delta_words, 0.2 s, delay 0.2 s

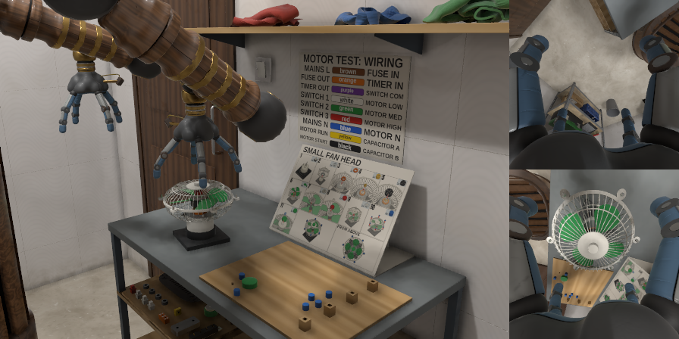R -175 416 1374, 0 100 0, 98 0 22, 195, tips 0 -122 170, 122 0 171, 0 123 171, -123 0 171. L -574 310 1640, 0 100 0, 77 0 -64, 195, tips 0 110 179, 110 0 179, 0 -110 179, -110 0 179. Base. Camera 634, 0 28 96, 100 1 0

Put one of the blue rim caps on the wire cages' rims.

R right 7 up 13 near 25 cw 4 close 1t500515509i482500508m500482508r518500508 L right 0 tipaway 0 B500500500
